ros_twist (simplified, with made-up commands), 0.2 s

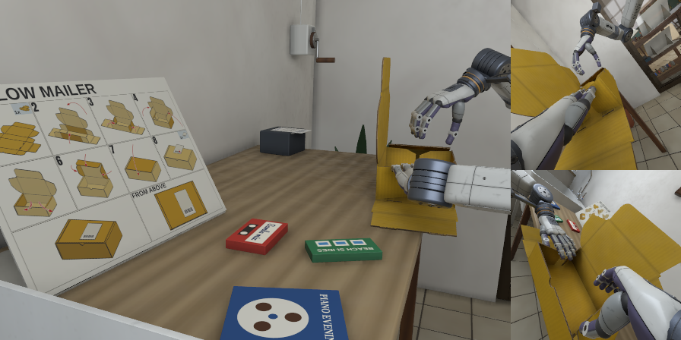R 527 -77 900, 21 10 -97, 74 63 22, 70, tips 15 4 125, 21 89 126, 4 89 125, -12 90 121, -27 91 108. L 534 148 779, 12 -52 -84, -17 83 -54, 29, tips 55 -104 74, 27 -143 97, 4 -153 102, -18 -146 95, -40 -124 80. Base. Camera 483 1091 1079, 40 -89 -24, -91 -41 0

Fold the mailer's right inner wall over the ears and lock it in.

right_twist: {linear: {x: 0.029, y: 0.056, z: -0.022}, angular: {x: -0.18, y: 0.17, z: 1.18}}
right_gripper: {position: 0.070}
right_thumb: {thumb_x: 0.000, thumb_y: 0.000, thumb_z: 0.000}
right_index: {index_x: 0.000, index_y: 0.000, index_z: 0.000}
right_middle: {middle_x: 0.000, middle_y: 0.000, middle_z: 0.000}
right_ring: {ring_x: 0.000, ring_y: 0.000, ring_z: 0.000}
right_little: {little_x: 0.000, little_y: 0.000, little_z: 0.000}
left_twist: {linear: {x: 0.000, y: 0.000, z: 0.000}, angular: {x: 0.00, y: 0.00, z: 0.00}}
left_gripper: {position: 0.027}
left_thumb: {thumb_x: -0.004, thumb_y: -0.005, thumb_z: 0.000}
left_index: {index_x: 0.000, index_y: 0.000, index_z: 0.000}
left_middle: {middle_x: 0.000, middle_y: 0.000, middle_z: 0.000}
left_ring: {ring_x: 0.000, ring_y: 0.000, ring_z: 0.000}
left_little: {little_x: 0.000, little_y: -0.002, little_z: 0.006}
cmd_vel: {linear: {x: 0.000, y: 0.000}, angular: {z: 0.00}}
